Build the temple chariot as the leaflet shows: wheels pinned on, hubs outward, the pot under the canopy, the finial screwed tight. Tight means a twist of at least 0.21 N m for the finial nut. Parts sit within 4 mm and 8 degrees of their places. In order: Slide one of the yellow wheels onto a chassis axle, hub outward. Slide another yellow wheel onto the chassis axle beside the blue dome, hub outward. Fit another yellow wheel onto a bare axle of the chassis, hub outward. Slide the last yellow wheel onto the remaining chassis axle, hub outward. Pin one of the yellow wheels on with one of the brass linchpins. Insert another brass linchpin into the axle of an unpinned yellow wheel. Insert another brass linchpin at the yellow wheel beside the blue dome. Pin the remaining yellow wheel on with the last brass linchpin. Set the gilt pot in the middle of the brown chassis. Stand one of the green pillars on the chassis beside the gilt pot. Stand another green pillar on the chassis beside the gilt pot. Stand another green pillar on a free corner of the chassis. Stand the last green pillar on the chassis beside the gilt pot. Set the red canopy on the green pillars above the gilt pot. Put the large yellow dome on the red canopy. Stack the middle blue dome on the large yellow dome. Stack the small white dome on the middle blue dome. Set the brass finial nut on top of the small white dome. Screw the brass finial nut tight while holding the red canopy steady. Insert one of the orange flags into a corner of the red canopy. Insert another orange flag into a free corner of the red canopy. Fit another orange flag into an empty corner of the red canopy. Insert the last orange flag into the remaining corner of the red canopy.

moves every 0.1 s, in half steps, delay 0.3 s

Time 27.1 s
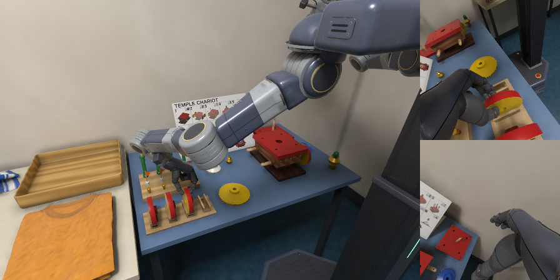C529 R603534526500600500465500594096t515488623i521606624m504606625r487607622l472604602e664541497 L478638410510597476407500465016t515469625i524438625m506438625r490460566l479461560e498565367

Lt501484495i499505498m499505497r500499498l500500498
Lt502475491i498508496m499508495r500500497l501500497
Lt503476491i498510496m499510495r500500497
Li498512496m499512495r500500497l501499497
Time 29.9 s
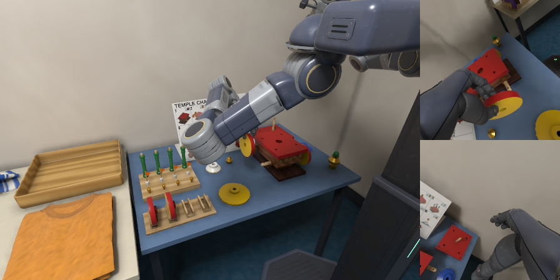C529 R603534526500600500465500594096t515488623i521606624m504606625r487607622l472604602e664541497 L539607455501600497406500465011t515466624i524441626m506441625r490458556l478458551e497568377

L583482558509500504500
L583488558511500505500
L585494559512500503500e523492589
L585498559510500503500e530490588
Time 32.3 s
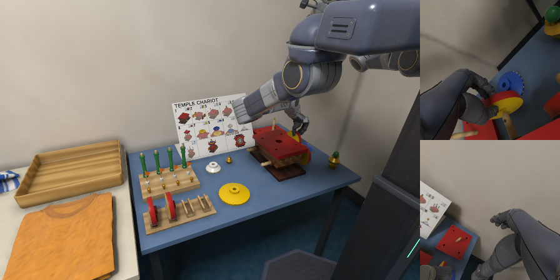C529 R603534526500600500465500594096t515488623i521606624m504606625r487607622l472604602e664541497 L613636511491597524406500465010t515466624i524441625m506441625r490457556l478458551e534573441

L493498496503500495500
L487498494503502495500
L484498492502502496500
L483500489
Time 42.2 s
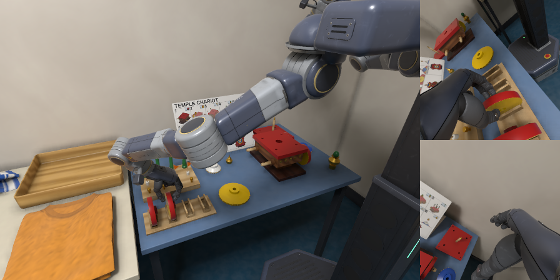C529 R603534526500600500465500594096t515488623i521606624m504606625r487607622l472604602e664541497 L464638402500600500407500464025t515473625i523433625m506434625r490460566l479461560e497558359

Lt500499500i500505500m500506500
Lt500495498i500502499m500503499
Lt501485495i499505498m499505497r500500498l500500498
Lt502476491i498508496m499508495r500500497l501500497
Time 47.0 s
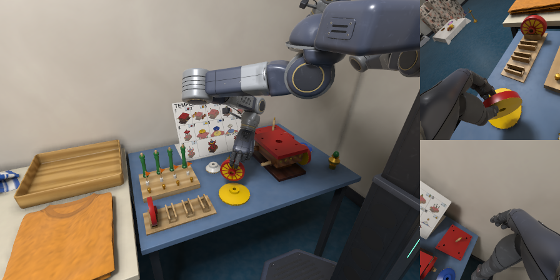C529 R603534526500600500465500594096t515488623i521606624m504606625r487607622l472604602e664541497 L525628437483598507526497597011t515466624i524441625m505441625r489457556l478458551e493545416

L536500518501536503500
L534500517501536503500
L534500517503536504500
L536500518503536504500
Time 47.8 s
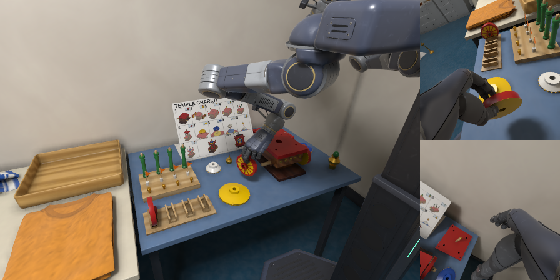C529 R603534526500600500465500594096t515488623i521606624m504606625r487607622l472604602e664541497 L541628447486597519576498565011t515466624i524441625m505441625r489457556l478458551e506546436

L532514516501528503500
L530524512500518500500
L524530510
L515524505502502501500
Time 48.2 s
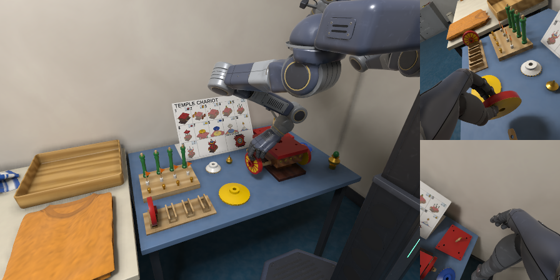C529 R603534526500600500465500594096t515488623i521606624m504606625r487607622l472604602e664541497 L549629451489597523590500543011t515466624i522441625m506441625r489457556l478458551e515547443

L507512499
hold
hold
hold
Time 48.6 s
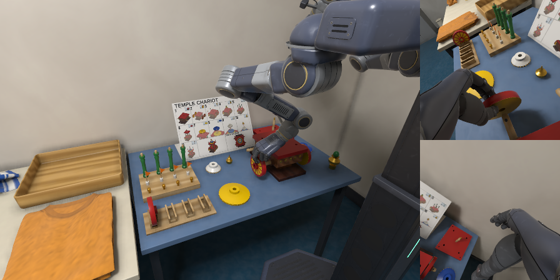C529 R603534526500600500465500594096t515488623i521606624m504606625r487607622l472604602e664541497 L554635454491597524593500536011t515466624i522441625m506441625r489457556l478458551e521550447

hold
hold
L499498497
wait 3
L503500499499502502500
L506502501497502505500t501478492i499512496m500510496
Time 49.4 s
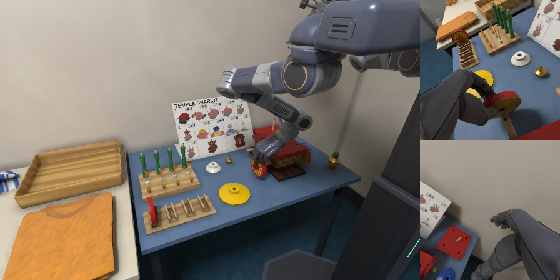C529 R603534526500600500465500594096t515488623i521606624m504606625r487607622l472604602e664541497 L554635453491596524593500536011t515466624i522441625m506441625r489457556l478458551e521551447

L510502503
L513500504499502502500
L518498504
L520498505
L522500506
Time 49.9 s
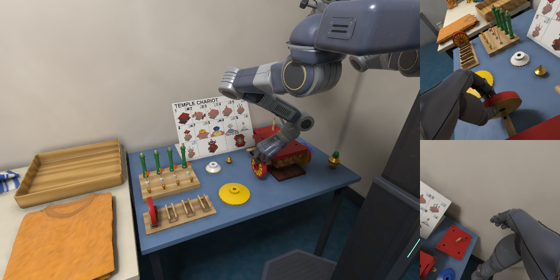C529 R603534526500600500465500594096t515488623i521606624m504606625r487607622l472604602e664541497 L555636454489597523594503535011t514466624i523441625m506441625r489457556l478458551e523552448

L520500505
L513500502
L504500500
hold
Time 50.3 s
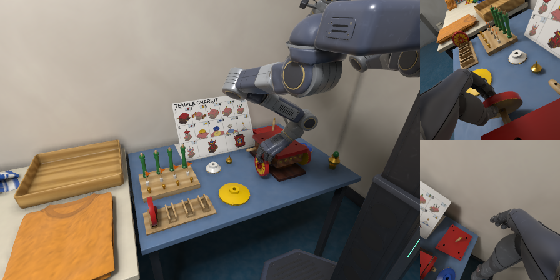C529 R603534526500600500465500594096t515488623i521606624m504606625r487607622l472604602e664541497 L559636455488597523594503534011t514466624i523441625m507440625r489457556l478458551e527553449

hold
Lt502483495i499509497m499509496
Lt501494499i500503499m500503499
Lt500501500i500499500m500499500
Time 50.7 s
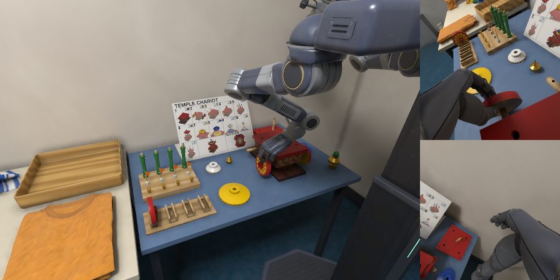C529 R603534526500600500465500594096t515488623i521606624m504606625r487607622l472604602e664541497 L561636456488597523594503534011t514466624i523441625m507440625r489457556l478458551e528553450

Lt500502500i500498500m500498500
Lt500503500i499497500m500497500
Lt500504500i500496500m500496500
Lt500505500i500494500m500494500r500502504l500502504
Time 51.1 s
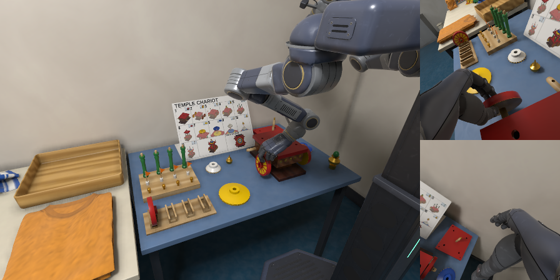C529 R603534526500600500465500594096t515488623i521606624m504606625r487607622l472604602e664541497 L561636456488597523594503534012t514467625i524441625m506440626r489457556l478458551e528553450

Lt501503500l500501503
Lr500502507l501502506
Lr500500504l501500503
L499496497r500500504l500500503e499494502
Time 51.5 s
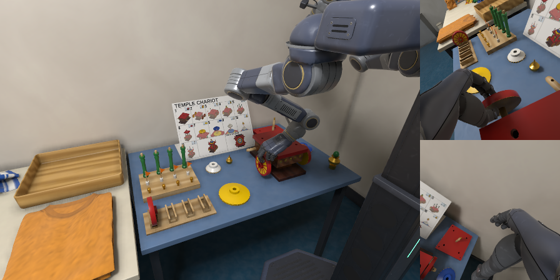C529 R603534526500600500465500594096t515488623i521606624m504606625r487607622l472604602e664541497 L561636456489597523594503534020t514471625i523436626m507436626r489457556l478458551e528553450

L501478494503500495500l500500502e494468508
L499464488505500489500m500501500r500500502e483450507
L488468483505500485500r500500502e461456492
L476480481507502481500l501500501
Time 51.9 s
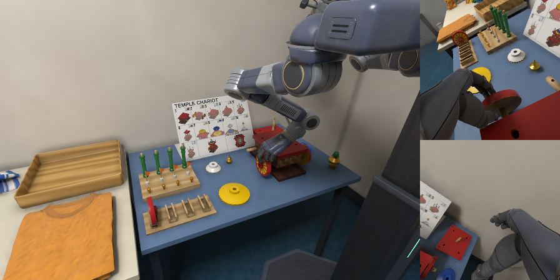C529 R603534526500600500465500594096t515488623i521606624m504606625r487607622l472604602e664541497 L561636456489597523594503534026t515473625i523433625m506432626r490459563l478460557e528553450

L462492482507504481500r500501501
L453504482507506481500
L455516487508506479500l500501501
L464528491508506479500
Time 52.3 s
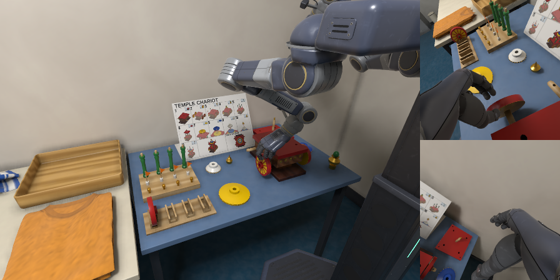C529 R603534526500600500465500594096t515488623i521606624m504606625r487607622l472604602e664541497 L559630453499596528594491533026t515473625i523433625m506433626r490459565l478460559e520544448

L476544499507506481500
L485554508506504483500
L501544512506504487500
L514528513504502493500
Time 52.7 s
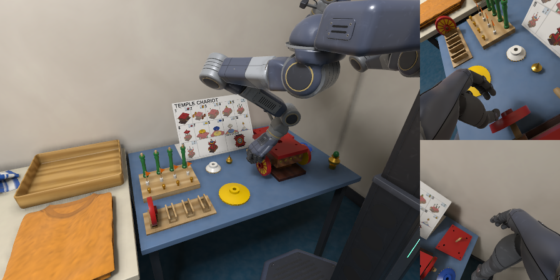C529 R603534526500600500465500594096t515488623i521606624m504606625r487607622l472604602e664541497 L551632451514594532593477529026t515473625i523433625m506433626r490460566l479461560e506539438

L525514512502500496500
L531502510
L528498507t500501500
L522502506
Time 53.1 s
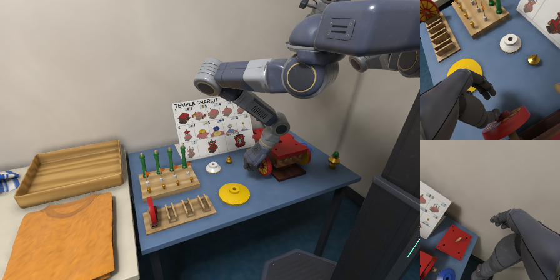C529 R603534526500600500465500594096t515488623i521606624m504606625r487607622l472604602e664541497 L550642454526590536590465524025t515473625i523433625m506433626r490460566l478461560e503543434

L512500503
Lt500502500
hold
Lt500504501
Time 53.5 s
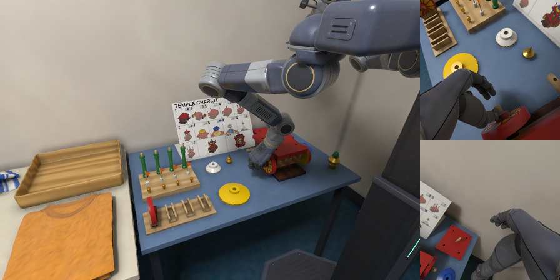C529 R603534526500600500465500594096t515488623i521606624m504606625r487607622l472604602e664541497 L555643456526589536590464524025t515473624i523433625m506433626r490460566l478461560e507545437

L501498498
L493484492t501505501
L484466483t501503500
L485444477t500500499
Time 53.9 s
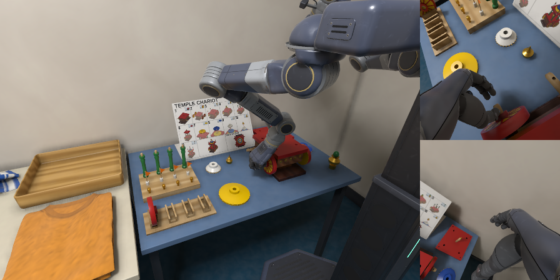C529 R603534526500600500465500594096t515488623i521606624m504606625r487607622l472604602e664541497 L556643456526589536590464524024t515472624i523433625m506433626r490460566l478461560e507545437

L488430474500498500500t500498500
L480440477496490498500
L469458482495478497500t500499500
L461478488495470497500
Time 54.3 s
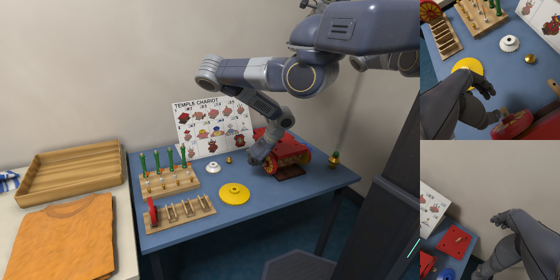C529 R603534526500600500465500594096t515488623i521606624m504606625r487607622l472604602e664541497 L553634452526589536590464524027t515475624i523433625m506433626r490460566l478461560e504540435

L457492492493466496500
L453498495493466496500
L453498495493466496500
L453498495493466496500
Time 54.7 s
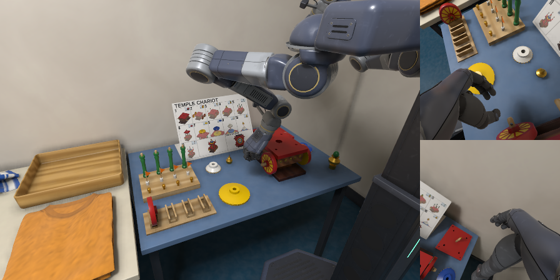C529 R603534526500600500465500594096t515488623i521606624m504606625r487607622l472604602e664541497 L547626449522590537585464538026t515474624i523433625m506433626r490460566l478461560e498531428

L455498496493464496500
L455498496493464496500
L455498496493466496500
L455498496493466496500
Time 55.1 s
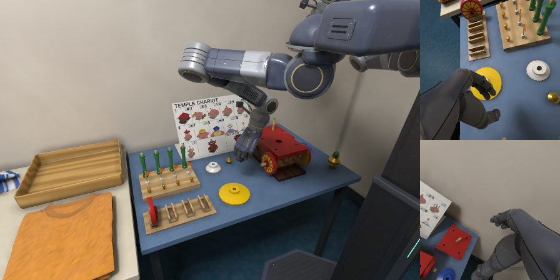C529 R603534526500600500465500594096t515488623i521606624m504606625r487607622l472604602e664541497 L535626449514592537568464564026t515474624i523433625m506433626r490460566l478461560e493528419

L454498493493466496500
L453496495495466497500
L453496495493464496500
L455498496493464496500
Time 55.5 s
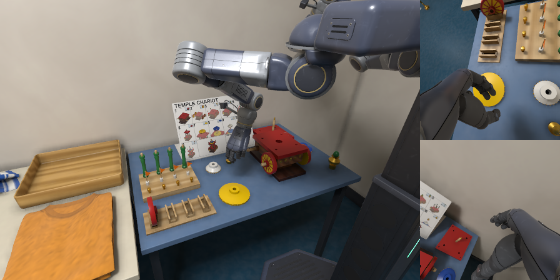C529 R603534526500600500465500594096t515488623i521606624m504606625r487607622l472604602e664541497 L526626448508594534550466580026t515474624i523433625m506433626r490460566l478461560e490527411

L455498496493466496500
L455498496492466498500
L455498496493466496500
L456498494493466496500
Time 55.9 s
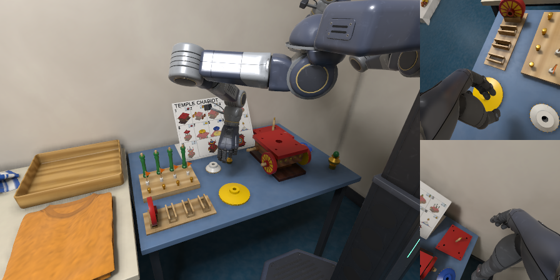C529 R603534526500600500465500594096t515488623i521606624m504606625r487607622l472604602e664541497 L514625447501595530523470593026t515474624i523433625m506433626r490460566l478461560e487527405

L455498492495466497500
L457498488495464496500
L459498484495464496500e497504483
L459496480497466496500
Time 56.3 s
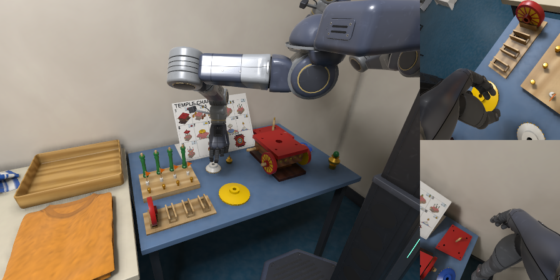C529 R603534526500600500465500594096t515488623i521606624m504606625r487607622l472604602e664541497 L503625446497597524497476597026t515474624i523433625m506433626r490460566l478461560e487529400

L460496476498466495500
L464498474499464493500
L463498471501464494500
L466498465503466495500e499504466
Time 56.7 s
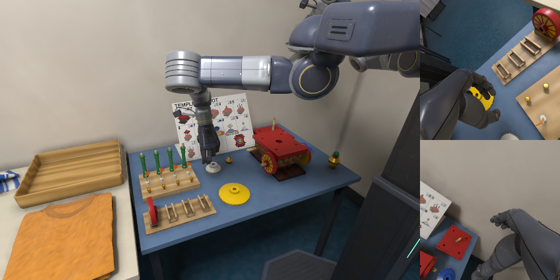C529 R603534526500600500465500594096t515488623i521606624m504606625r487607622l472604602e664541497 L493625442494598520470479593026t515474624i523433625m506433626r490460566l478461560e486530395

L467498462503466495500
L468496460503466495500
L470498456504466493500
L470498456504466493500
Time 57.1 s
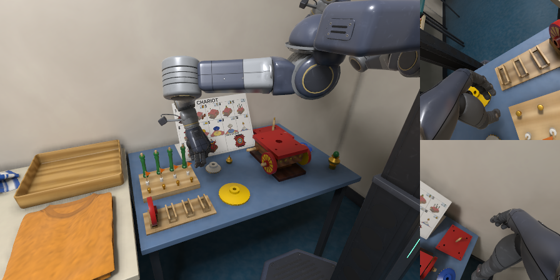C529 R603534526500600500465500594096t515488623i521606624m504606625r487607622l472604602e664541497 L485624436494598519445481581026t515474624i523433625m506433626r490460566l478461560e485531386

L471496455504464493500e507502459
L471498455503464495500
L471498455504466495500
L472498457505466494500
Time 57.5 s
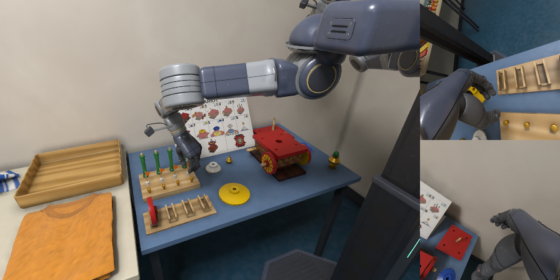C529 R603534526500600500465500594096t515488623i521606624m504606625r487607622l472604602e664541497 L478624427494598520425483563026t515474624i523433625m506433626r490460566l478461560e486533375

L470496456504466493500
L473498456504466493500
L473498456505466494500e510508469
L470496456505466494500e510504474
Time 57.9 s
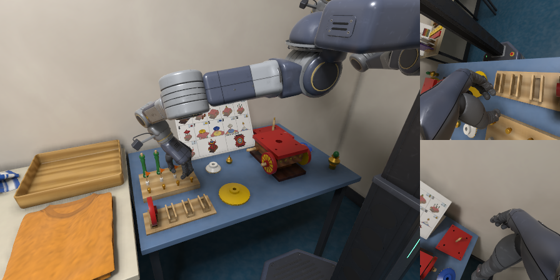C529 R603534526500600500465500594096t515488623i521606624m504606625r487607622l472604602e664540497 L471624417494597521410485540026t515474624i523433625m506433626r490460566l478461560e489534366

L470496456504464493500
L473498456504464493500
L471498455504466495500
L470496456504466495500
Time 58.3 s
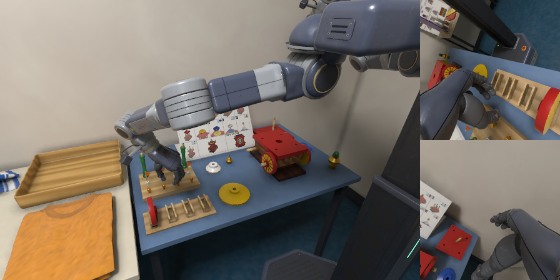C529 R603534526500600500465500594096t515488623i521606624m504606625r487607622l472604602e664541497 L464624407493597523402490514026t515474624i523433625m506433626r490460566l478461560e491536359

L473498456504466493500
L474498458504466493500
L475498461503468495500e504508495
L480496468502476496500
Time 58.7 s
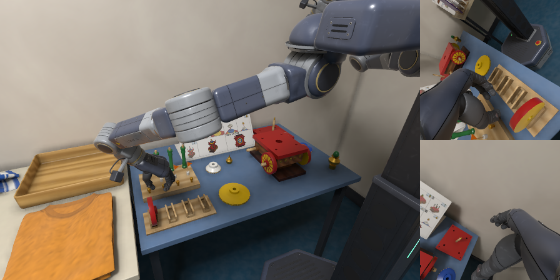C529 R603534526500600500465500594096t515488623i521606624m504606625r487607622l472604602e664541497 L457623398492597524401495487026t515474624i523433625m506433626r490460566l478461560e494540354

L486498478503484499500
L495498488503492499500
hold
hold
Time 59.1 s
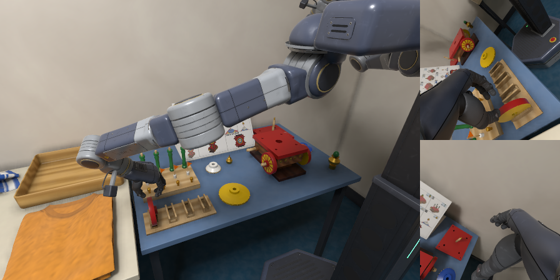C529 R603534526500600500465500594096t515488623i521606624m504606625r487607622l472604602e664541497 L451623390491597524406499467026t515474624i523433625m506433626r490460566l478461560e495542352

hold
hold
hold
hold
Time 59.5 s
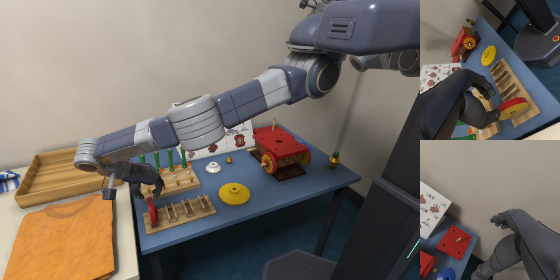C529 R603534526500600500465500594096t515488623i521606624m504606625r487607622l472604602e664541497 L451623389491596525406500465026t515474624i523433625m506433626r490460566l478461560e495543352

L504498500
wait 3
L500520504500498500500
L499542511
L500552513
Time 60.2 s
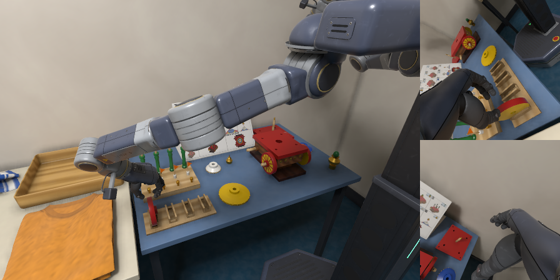C529 R603534526500600500465500594096t515488623i521606624m504606625r487607622l472604602e664541497 L451623390491597525406500465026t515474624i523433625m506433626r490460566l478461560e495543352

L497552512
L497542510
L501530507
L502514501
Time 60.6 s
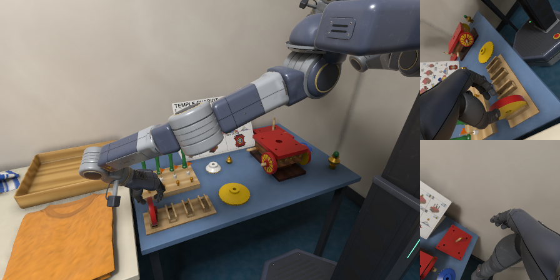C529 R603534526500600500465500594096t515488623i521606624m504606625r487607622l472604602e664541497 L450632392491597524407500464026t515474624i523433625m506433626r490460566l478461560e495548356

hold
hold
hold
Lt500496500i500504500m500505500
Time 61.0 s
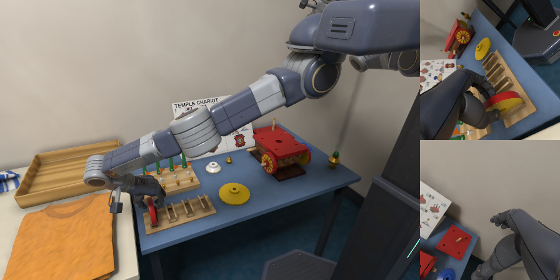C529 R603534526500600500465500594096t515488623i521606624m504606625r487607622l472604602e664541497 L450638393491597524407500464026t515474624i523433625m506433626r490460566l478461560e494554363

Lt500495500i500505500m500506500
Li500505500m500506500
Lt500496500i500506500m500506500
L503498499t500496500i500505500m500506500
Lt500501500i500506500m500501499
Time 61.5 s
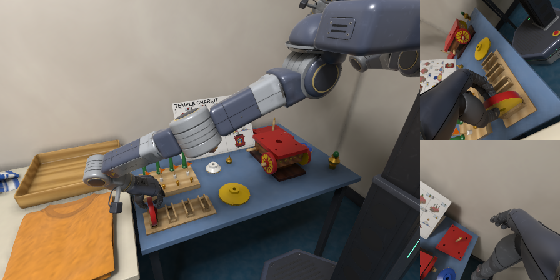C529 R603534526500600500465500594096t515488623i521606624m504606625r487607622l472604602e664541497 L450638393491597524407500464018t515470624i523437626m506438626r490460566l478461560e494554363

Lt500498500i500501500m500502499
Lt500489497i499504498m499506497r500500499l501499499
Lt502479493i499507497m499509496r500500497l501500497
Lt502475491i498511496m499512495
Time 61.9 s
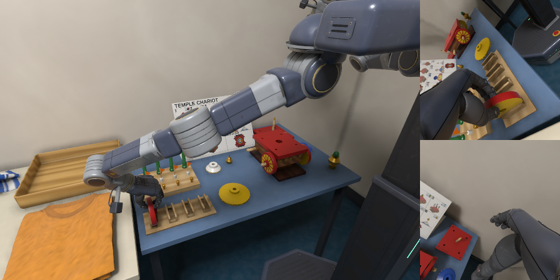C529 R603534526500600500465500594096t515488623i521606624m504606625r487607622l472604602e664541497 L450638393491597524407500464014t515470625i524441626m507441626r490460566l478461560e494554363

Lt502477491r500500497l501500497
Li498511496r500500497l501499497
hold
Lr500500497l500500498
Lr500499497l500500498e504512502
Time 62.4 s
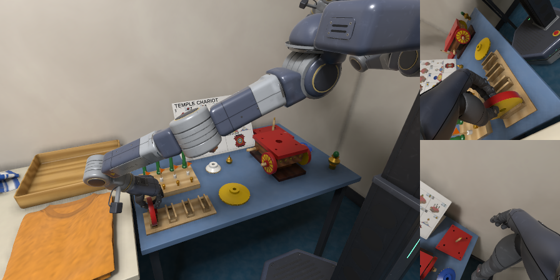C529 R603534526500600500465500594096t515488623i521606624m504606625r487607622l472604602e664541497 L450638393491597524407500464011t515467624i523442625m506442626r490460563l479461557e494554363

Le509522500
L503498499r500499498l500499498e509524500
Le508522502
Le508522506
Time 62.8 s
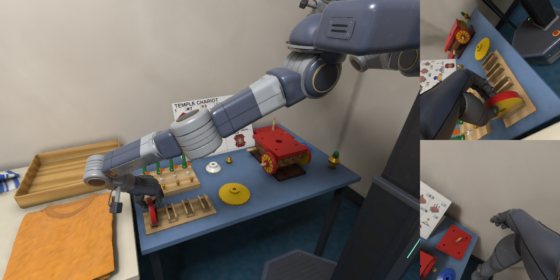C529 R603534526500600500465500594096t515488623i521606624m504606625r487607622l472604602e664541497 L450638393491596525407500464011t515467624i524442625m506442626r490460559l479460553e494555363

Lr500499499l500499499e508522506
Le507520508
Le506520510
Lr500499499e505520512
